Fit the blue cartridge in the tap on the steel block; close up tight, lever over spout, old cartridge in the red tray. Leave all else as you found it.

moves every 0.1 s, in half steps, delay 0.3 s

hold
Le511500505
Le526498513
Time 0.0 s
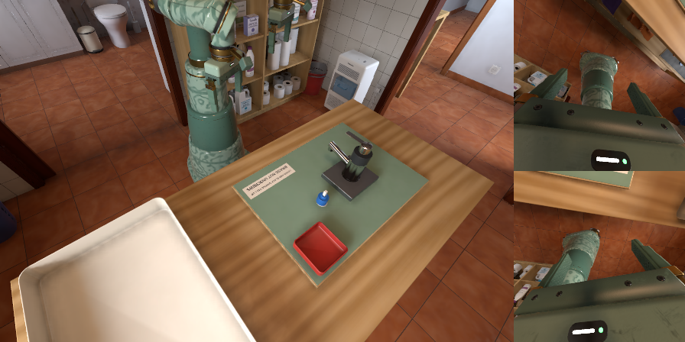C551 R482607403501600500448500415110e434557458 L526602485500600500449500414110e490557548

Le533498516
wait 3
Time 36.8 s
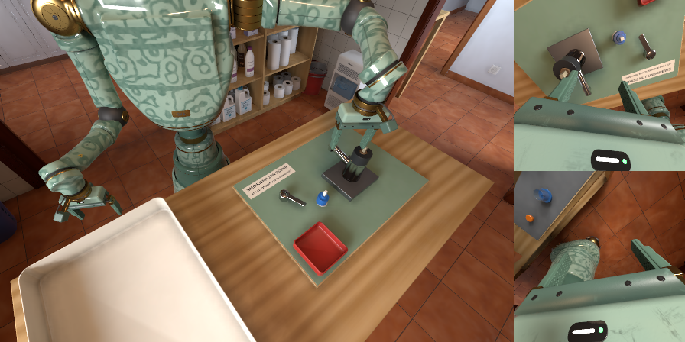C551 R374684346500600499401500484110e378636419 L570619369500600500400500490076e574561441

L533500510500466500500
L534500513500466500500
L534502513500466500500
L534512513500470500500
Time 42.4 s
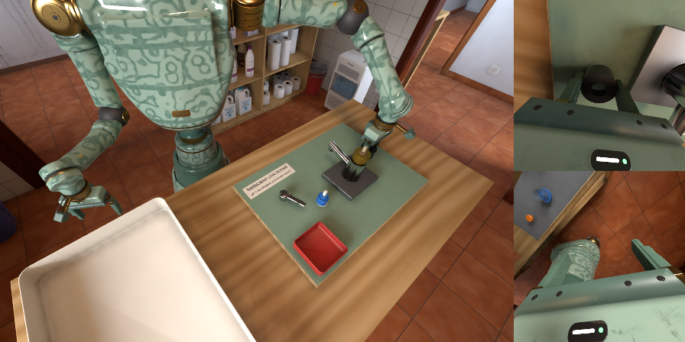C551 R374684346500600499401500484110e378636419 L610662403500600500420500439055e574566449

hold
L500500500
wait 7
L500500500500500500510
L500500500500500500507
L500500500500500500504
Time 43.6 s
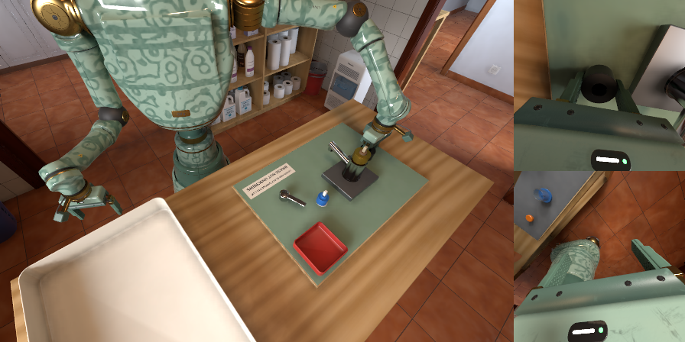C551 R374684346500600499401500484110e378636419 L609663403500600500420500439055e574566449

L500496500
L498494500
L498478500
L500454500
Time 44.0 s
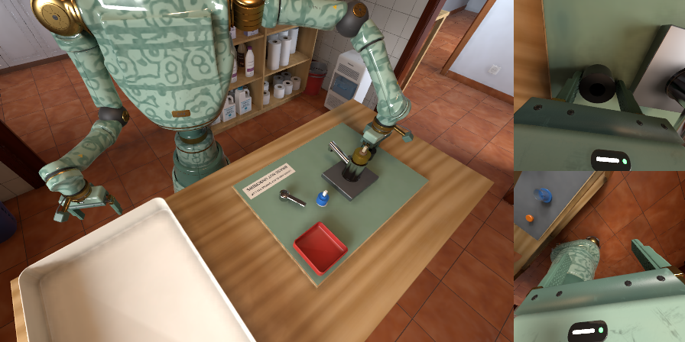C551 R374684346500600499401500484110e378636419 L610663403500600500420500439069e574566449

L500436502500506500500
L500430500500518500500
L500432500500528500500
L500434500500532500500
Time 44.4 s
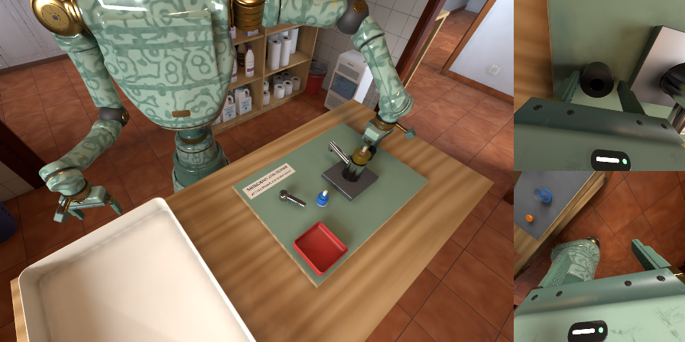C551 R374684346500600499401500484110e378636419 L609656403500600500420500440069e574563454

L500436500500534502500
L499438498500534502500
L494438492500534500500
L489438487502534500500
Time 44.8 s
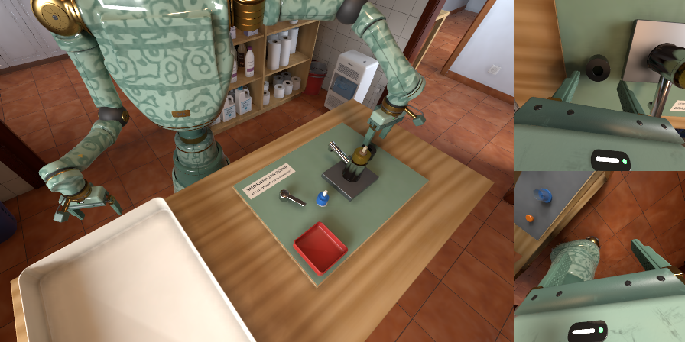C551 R374684346500600499401500484110e378636419 L609641403501600500409500458069e573559460

L484442480502532500500
L478450472500532500500
L470460464500534500500
L465470458500534500500
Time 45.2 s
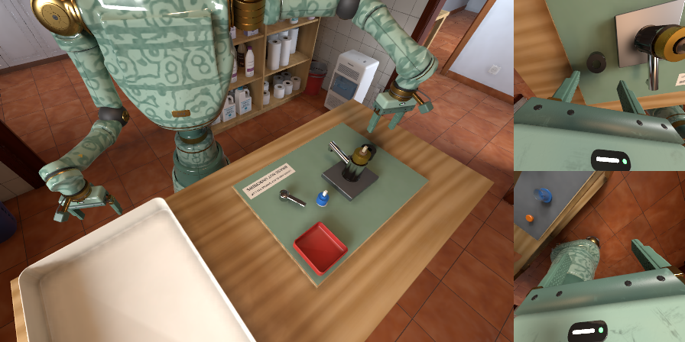C551 R374684346500600499401500484110e378636419 L608627400500600500401500484069e573557462

L462484453500534500500
L461492451500534500500
L459498451500534502500
L459500451500532502500
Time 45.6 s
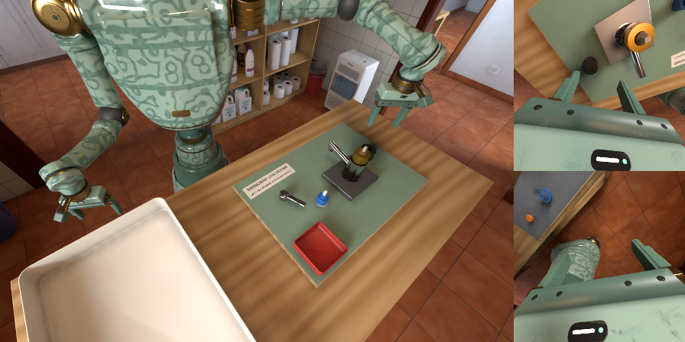C551 R374684346500600499401500484110e378636419 L601619392501600500400501509069e574558458

L462508453500532500500
L466520456500530500500
L475532469500520500500
L487540484
